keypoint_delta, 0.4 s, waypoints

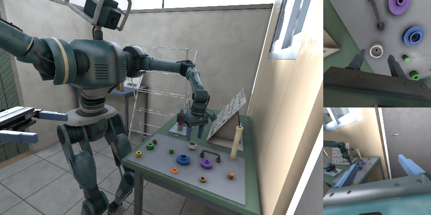R -270 194 378, 100 4 -1, -1 0 -100, 110. L 187 386 731, -1 100 -1, -88 -2 -47, 62. Base. Camera 458, 2 31 95, 100 -7 0

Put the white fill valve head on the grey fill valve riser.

R500500501500500499500500499 L500503501501501499501501499 B500500500
